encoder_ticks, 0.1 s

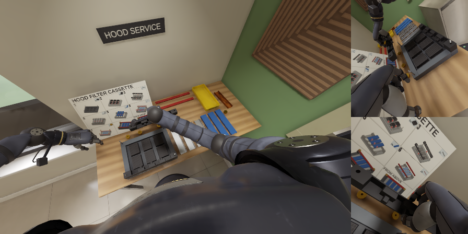R joints 24 9 -49 98 -4 -81 45, 510 -11 126, 0 -4 -100, 100 8 0, 13, tips 15 28 124, 16 67 125, 7 45 63, -10 42 56, -22 42 51. L joints 69 69 -102 90 126 -48 -89, 439 329 137, 0 0 -100, -7 100 0, 40, tips 15 -9 124, 15 -84 126, 6 -44 74, -10 -40 66, -21 -39 60. Torso joints 930. Base. Head -18 58. Camera 117 -22 747, 50 -16 -85, -31 -95 0
2315,2148,1488,3158,1999,1121,2564,13,15,28,124,16,67,125,7,45,63,-10,42,56,-22,42,51,2829,2829,890,3069,3483,1497,1035,40,15,-9,124,15,-84,126,6,-44,74,-10,-40,66,-21,-39,60,930,0,0,2048,1842,2708

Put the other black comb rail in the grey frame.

2310,2082,1444,3135,1945,1087,2596,0,16,38,122,17,57,122,7,45,63,-11,43,56,-21,42,51,2829,2828,890,3069,3483,1498,1034,39,15,-9,124,15,-84,126,6,-44,73,-10,-40,66,-21,-39,60,931,0,0,2048,1841,2707
